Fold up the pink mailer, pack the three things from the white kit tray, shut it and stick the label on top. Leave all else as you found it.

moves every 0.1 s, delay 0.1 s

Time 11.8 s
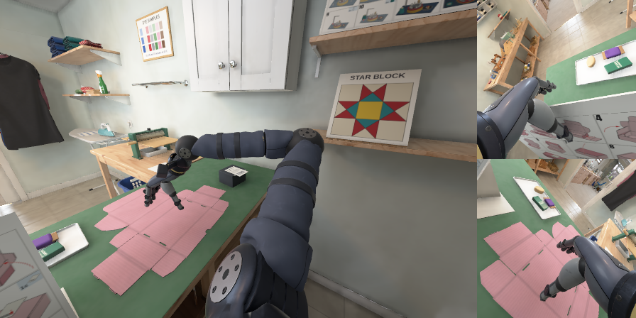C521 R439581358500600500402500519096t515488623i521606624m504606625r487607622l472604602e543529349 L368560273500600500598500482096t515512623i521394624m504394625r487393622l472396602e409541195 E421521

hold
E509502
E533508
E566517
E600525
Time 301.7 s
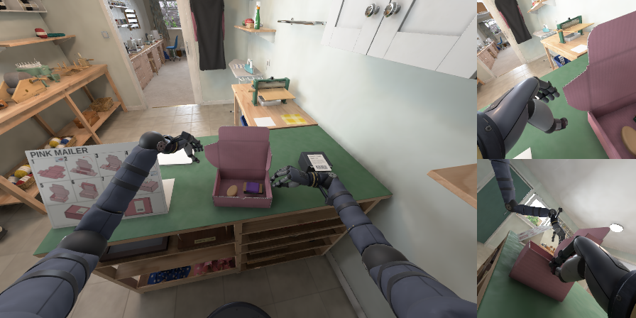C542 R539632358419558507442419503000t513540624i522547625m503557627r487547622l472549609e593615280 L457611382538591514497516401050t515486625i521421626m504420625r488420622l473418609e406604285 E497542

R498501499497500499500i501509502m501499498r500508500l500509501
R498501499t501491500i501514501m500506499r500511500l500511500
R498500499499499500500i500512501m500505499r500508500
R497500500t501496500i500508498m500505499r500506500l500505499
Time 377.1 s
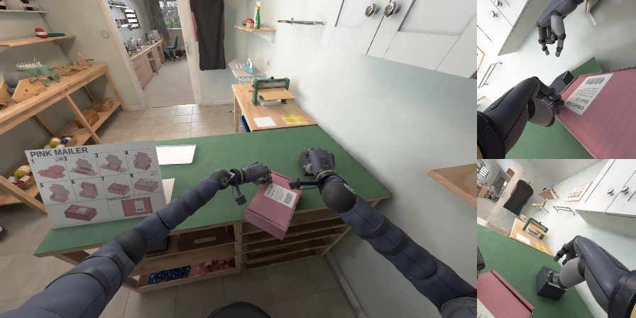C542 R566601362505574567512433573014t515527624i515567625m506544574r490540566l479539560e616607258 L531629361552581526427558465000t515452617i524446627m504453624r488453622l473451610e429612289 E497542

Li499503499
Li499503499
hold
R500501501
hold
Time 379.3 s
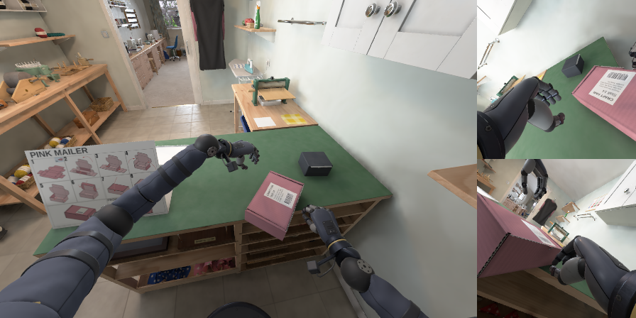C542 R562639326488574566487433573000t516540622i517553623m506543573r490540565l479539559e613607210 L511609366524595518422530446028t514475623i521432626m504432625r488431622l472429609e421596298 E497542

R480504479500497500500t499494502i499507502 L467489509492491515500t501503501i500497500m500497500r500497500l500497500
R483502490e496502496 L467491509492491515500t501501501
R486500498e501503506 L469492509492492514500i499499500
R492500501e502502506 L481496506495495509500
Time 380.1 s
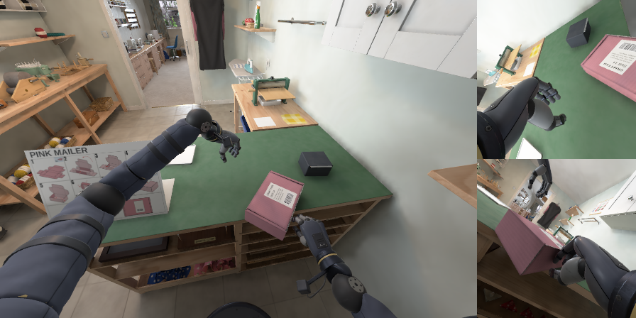C542 R552641318486574566484433572004t515533624i516560625m506544575r490540566l479539560e608609204 L492603370495600505428500431034t515477625i521429626m504429625r487428622l472426609e418582305 E497542

hold
L500501500
R500499500 L500501500
hold
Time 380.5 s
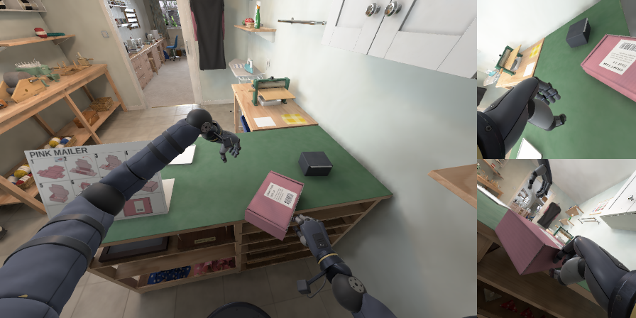C542 R552641318486574565484433572004t515533624i516560625m506544575r490540566l479539560e608609204 L492604370495600505428500431034t515477625i521429626m504429625r487428622l472426609e418582305 E497542

hold
hold
R491500505
R483500511
R479500514
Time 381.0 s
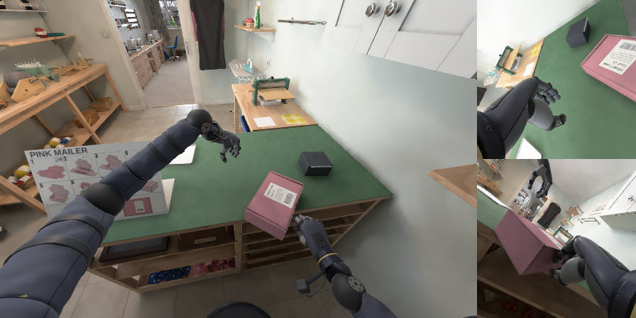C542 R551640319486574566484433572003t515533624i516560625m506544575r490540566l479539560e608610205 L492604370495600505428500431034t515477625i521429626m504429625r487428622l472426609e418582305 E497542

R479500515
R479500515
R480499515
R481499515
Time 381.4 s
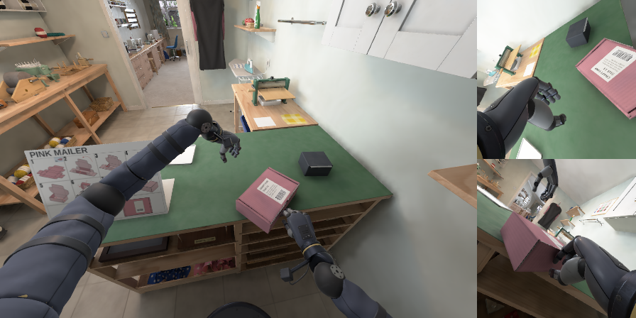C542 R542640325486574566484433572003t515533624i516560625m506544575r490540566l479539560e605617215 L492604370495600505428500431034t515477625i521429626m504429625r487428622l472426609e418582304 E497542

R483500515
R489500510
Ri499502501
hold
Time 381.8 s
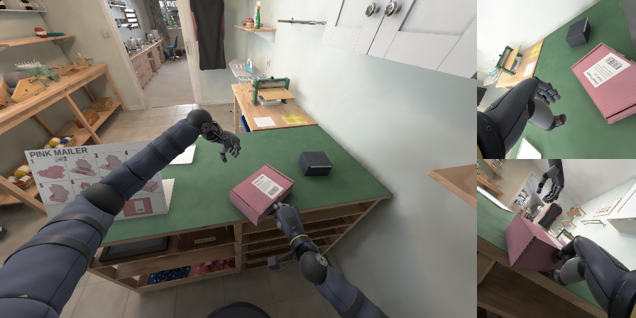C542 R535640331486574565484433573003t515533624i516560625m506544575r490540566l479539560e601622222 L492604370495600505428500431034t515477625i521429626m504429625r487428622l472426609e418582304 E497542

hold
hold
Ri500499499
R496500504
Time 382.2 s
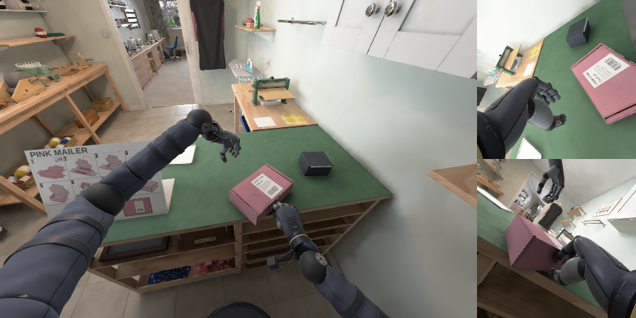C542 R535640331486574566484433572004t515533624i515561626m506544575r490540566l479539560e601622222 L492604370495600505428500431034t515477625i521429626m504429625r487428622l472426609e418582304 E497542

R488500511
R483500516
R482500518
R482500518
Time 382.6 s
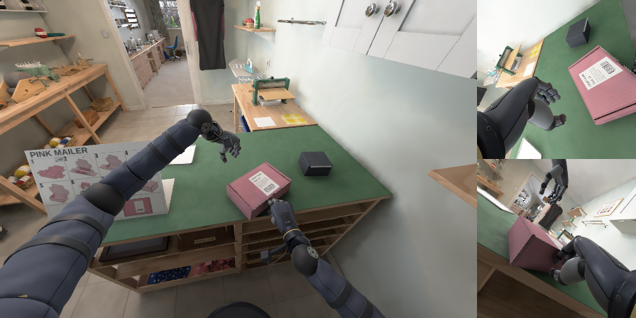C542 R530640336486574566484433572003t515533624i516559625m506544575r490540566l479539560e597625227 L492604370495600505428500431034t515477625i521429626m504429625r487428622l472426609e418582305 E497542

R483500519
R484500519i500502501e489506525
R485499519e490505524
R488499515e490504517
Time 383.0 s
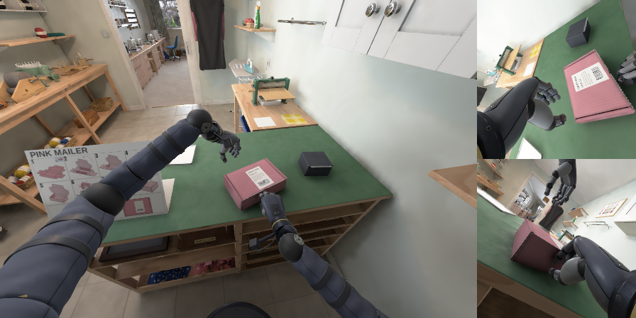C542 R523641344486574566484433572003t515533624i516560625m506544575r490540566l479539560e591629237 L492604370495600505428500431034t515477625i521429626m504429625r487428622l472426609e418582305 E497542

R493500507e494502508
Re499500502
hold
R501500500i499500500
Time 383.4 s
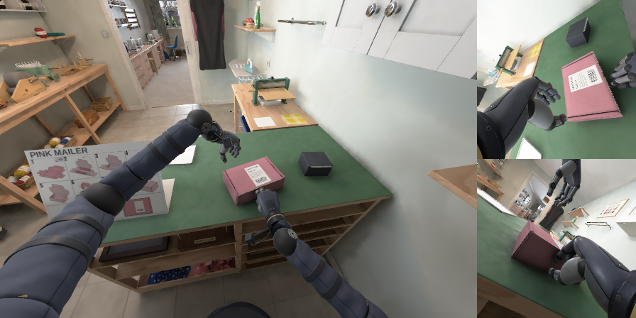C542 R521640347486574566484433572004t515533624i516561626m506544575r490540566l479539560e589630241 L492604370495600505428500431034t515477625i521429626m504429625r487428622l472426609e418582305 E497542

Ri500499500
R503498498 L502501501
R515489489500503500500 L512507504
R529479481500507500500t500499500i500500499 L523513507
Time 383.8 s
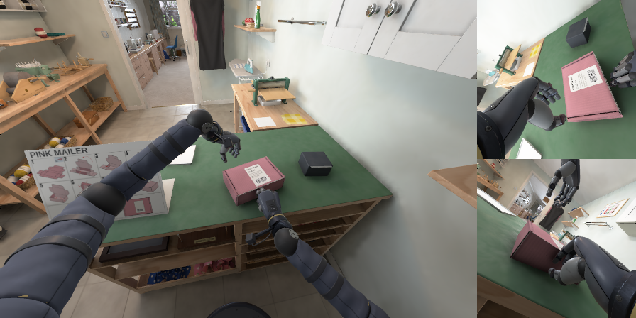C542 R522640346486574565484433573004t515533624i516560626m506544575r490540566l479539560e590630241 L493604371495600505428500431034t515477625i521429626m504429625r487428622l472426609e419582304 E497542

R534473487500508500500 L529515508
R534472498500507500500t500498500i499502500 L530515509
R534470508500506500500 L529517510
R536469513500505500500t500497500i499504500 L528517510
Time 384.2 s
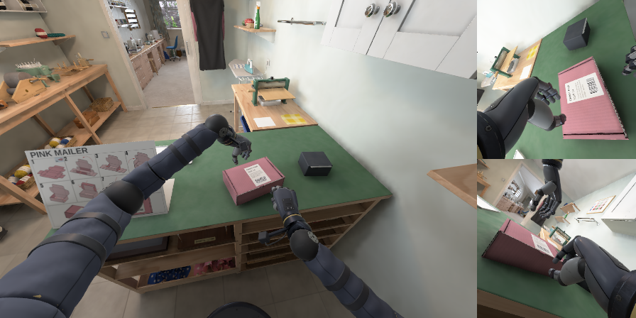C542 R536629343493574567492433574005t515532624i515561625m506544575r490540566l479539560e597626236 L504611374495600505428499431034t515477625i521429626m504429625r487428622l472426609e428584307 E497542

R539468517500505500500e529480518 L528516509
R538470518500504500500 L527514508
R524480512 L517508505
R508493504
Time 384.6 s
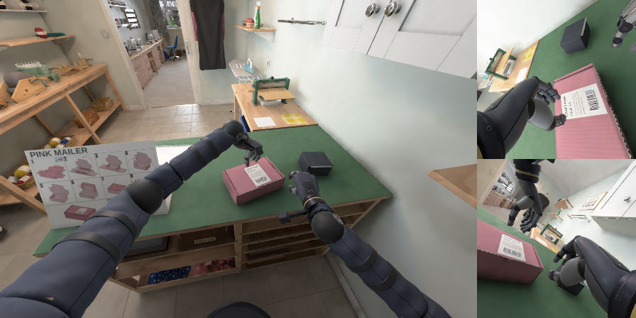C542 R552615350496574567497433574009t514530624i515564625m506544575r490540566l479539560e609617243 L516618378495600505428499431034t515477625i521429626m504429625r487428622l472426609e441584308 E497542

R500499500
hold
hold
hold
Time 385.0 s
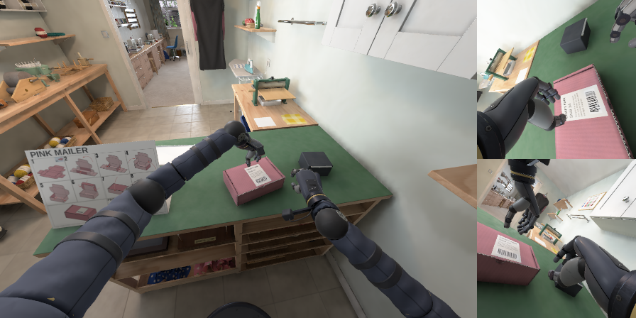C542 R553615350497574567497433574009t514530624i515564625m506544575r490540566l479539560e611616243 L516618378495600505428500431034t515477625i521429626m504429625r487428622l472426609e442584309 E497542

R501501500 L501500500
R500501499
hold
hold
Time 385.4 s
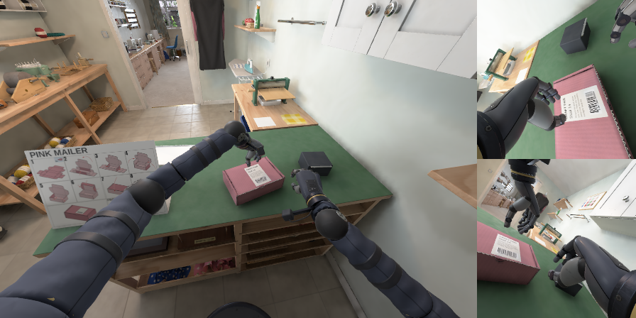C542 R553615350497574567497433574009t514529624i515564625m506544575r490540566l479539560e610616243 L516618378495600505428500431034t515477625i521429626m504429625r487428622l472426609e442584308 E497542

L501500500
hold
L501507502500502500500
L502519505500506500500
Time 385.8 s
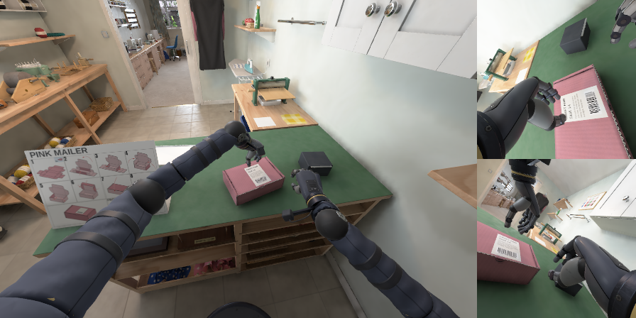C542 R553615350497574567497433574009t514529624i515564625m506544575r490540566l479539560e610616243 L517618378495600505427500431034t515477625i521429626m504429625r487428622l472426609e442584308 E497542

L503526506500507500500
L502523505500505500500
L501517502500503500500e502502499
L500512500
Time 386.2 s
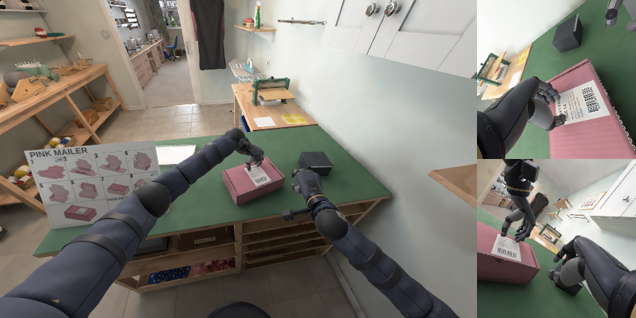C542 R553615350497574567497433574009t514529624i515564625m506544575r490540566l479539560e610616243 L518628380495600505422499438034t515477625i521429626m504429625r487428622l472426609e445586307 E497542

L500507499
hold
L501507497
L502507493i501499500
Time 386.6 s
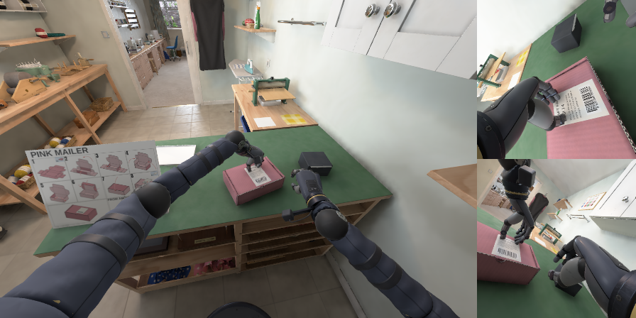C542 R553615350497574567497433574009t514529624i515564625m506544575r490540566l479539560e610617243 L518629381496600506422501438033t514477625i520429625m504429625r487428622l472426609e445586308 E497542

L505507488
L507507484t502501500i502499500
L508506482
L507506482
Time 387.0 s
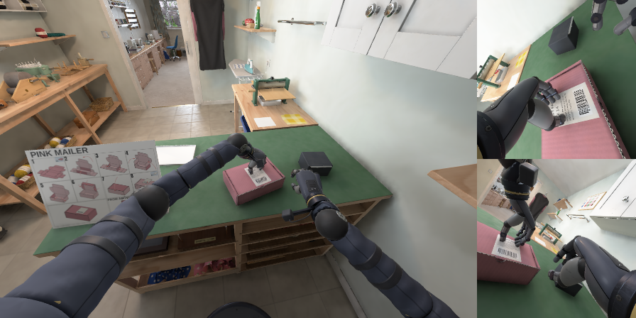C542 R553615350497574567497433574009t514529624i515564625m506544575r490540566l479539560e610617243 L521629376496600506422501438033t513477624i521429625m504429625r487428622l472426609e444588307 E497542

L507506483
L507506482t502501500
L508506482
L508506482
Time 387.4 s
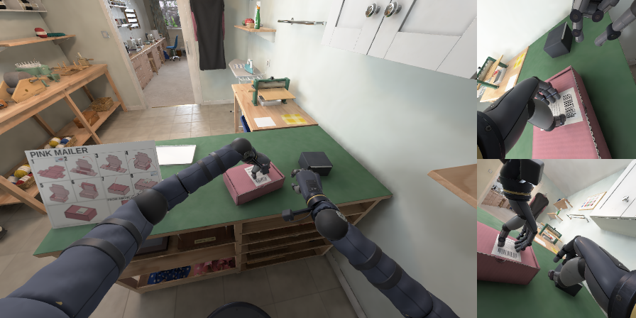C542 R553615350497574567497433574009t514529624i515564625m506544575r490540566l479539560e610617243 L524629368496600506422501438034t515478624i521429625m504429625r487428622l472426609e442591305 E497542

L507506485
L505506488t501500500
L503505492
L501505495
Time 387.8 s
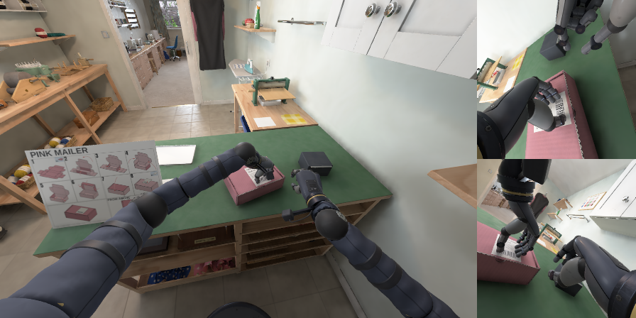C542 R553615350497574567497433574009t514529624i515564625m506544575r490540566l479539560e610617243 L527629364496600506422501438034t515478624i521429625m504429625r487428622l472426609e442593305 E497542

Li500500501
L500505498
hold
hold
R503498502t501498500i500503500 L500493499499499501500t499500500
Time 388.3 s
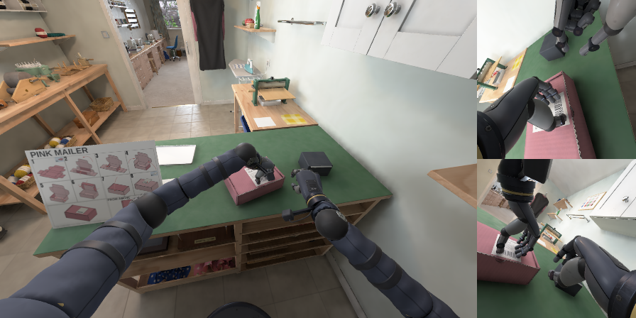C542 R553615350497574567497433574009t514529624i515564625m506544575r490540566l479539560e610617243 L527629363496600506422501438034t516478624i521429626m504429625r487428622l472426609e442593305 E497542

R504495502t501496500i500504500 L499481498499497501500t499501500i501499500m500499500r500499500l500499500
R505493502t500496500i500505500 L497472499500495500500
R505493501t500496500 L493472497500494500500t500504500i500496499m500496500r500496500l500496500
R505492501t500496500i500504500 L486474493500492501500t500504500
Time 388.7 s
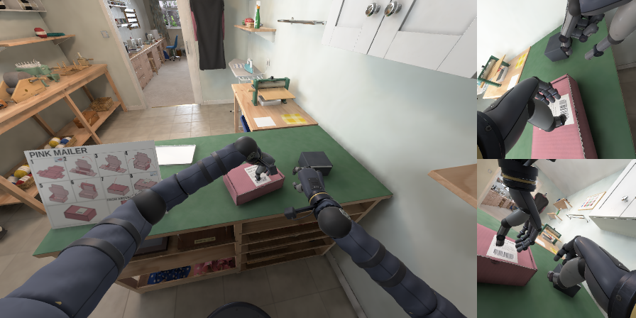C542 R554613350497574567497433574015t515526624i515568625m506544575r490540566l479539560e611615244 L526621362496600505425500434035t515478624i522428626m504428625r487427622l473425609e441591305 E497542

R504492502t500496500i500504500 L479476491500491501500m500497500r500497500l500497500
R504493502t500496500i500504500 L474479490500490500500t500505500i499496500m500496500r500496500l500496500e477495500
R504493502t500496500i500504500 L471480489500490500500m500496500l500496500
R505493501t500496500i500503500 L467481489499490500500t500506500i500495500m500495500r500495500l500495500
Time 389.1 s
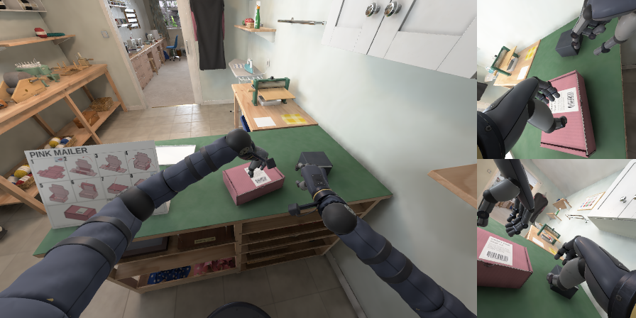C542 R556610351497574567497433574021t515522624i515572625m506544575r490540566l479539560e614613245 L517611358495600505435501424045t515483624i521423625m504423625r487422622l473420609e435588306 E497542

R505493501t500496500i499504500 L463483489499490500500t500503500
R505494501t500496500 L458484490499490500500t500505500i500495500m500495500r500495500l500496500
R504493502t500496500i500504500 L453485490500490501500t500503500m500497500r500497500
R504493502 L449487490500490501500t500505500i500495500m500495500r500495500l501498500
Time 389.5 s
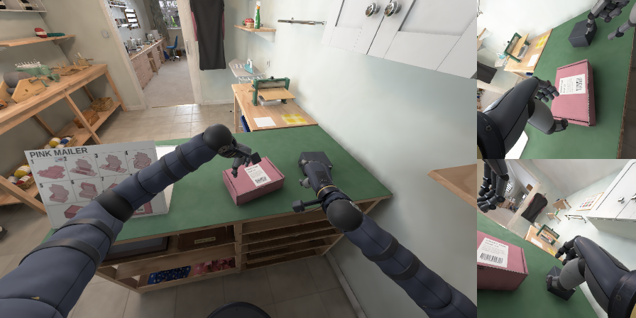C542 R559607352497574567497433574028t515517624i515576625m506544575r490540566l479539560e616611246 L500604354495600504447501415056t515488624i521418625m504418625r487417622l472415609e423587304 E497542

R504494501 L450490490499490500500l500498500
Ri500501500 L468494494499494500500l500498500
R501499500 L489498498l499498500
R501500501 L500500500
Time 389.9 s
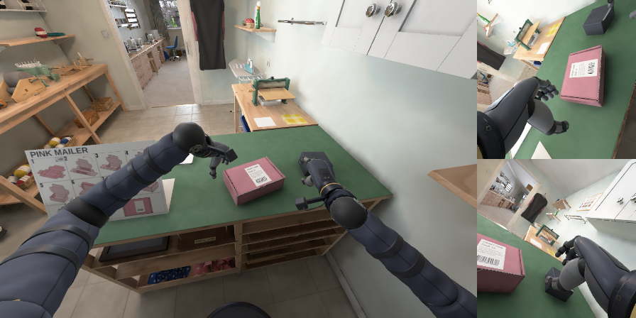C542 R560605352497574567497433574031t515515624i515579625m506544575r490540566l479539560e618609247 L484600351494600504457501410063t515492624i521414625m504414625r487413622l473412609e410587299 E497542

Ll500499500
hold
hold
hold
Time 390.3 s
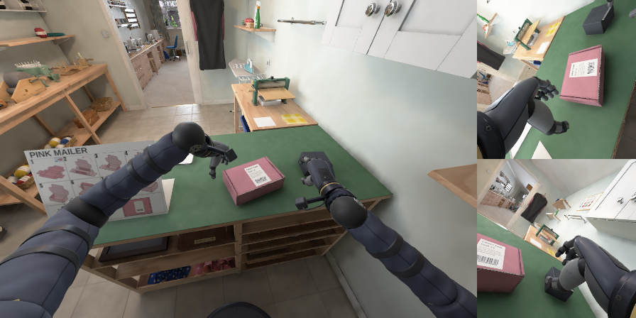C542 R560605352497574567497433574032t515515624i515579625m506544575r490540566l479539560e617609247 L484600351494600503456500410063t515492624i521414625m504414625r487413622l472411609e409587298 E497542

hold
hold
hold
hold
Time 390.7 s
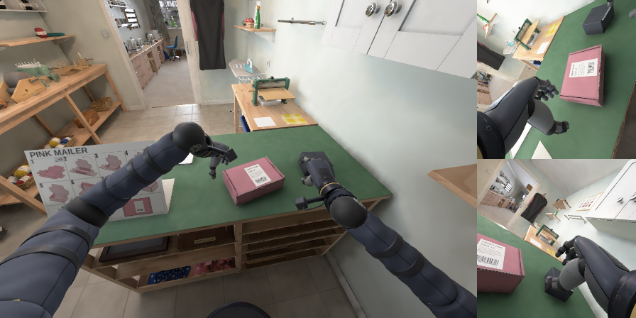C542 R560605352497574567497433574032t515515624i515579625m506544575r490540566l479539560e617609247 L484600351494600503456500410063t515492624i521414625m504414625r487413622l473411609e409587299 E497542

hold
hold
hold
hold
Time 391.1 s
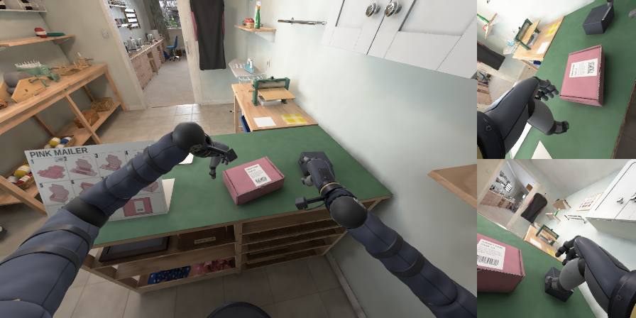C542 R560605352497574567497433574032t515515624i515579625m506544575r490540566l479539560e617609247 L484600351494600503456500410063t515492624i521414625m504414625r487413622l473411609e409587299 E497542

hold
hold
hold
hold
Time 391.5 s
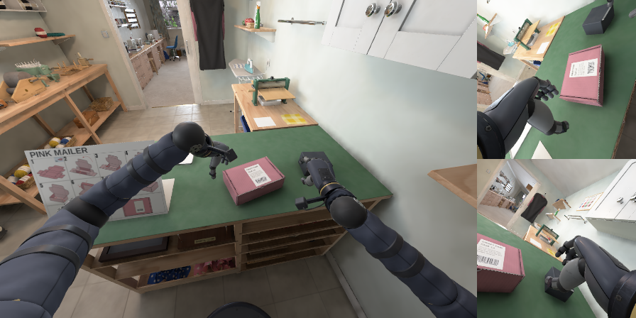C542 R560605352497574567497433574032t515515624i515579625m506544575r490540566l479539560e617609247 L484600351494600503456500410063t515492624i521414625m504414625r487413622l473411609e409587299 E497542

done
